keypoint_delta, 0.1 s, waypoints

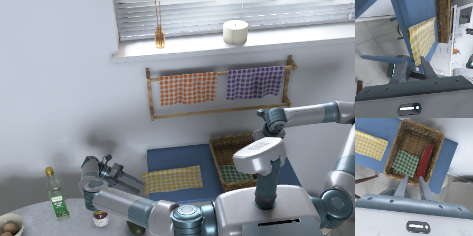R 309 1152 1319, -13 94 32, 95 2 32, 35. L -247 1363 1333, 85 52 -11, 51 -85 -7, 47. Base. Camera 1364, -3 58 81, 100 5 0

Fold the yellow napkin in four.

R600485510464469532456471548 L520506498498504500502496500 B500499500
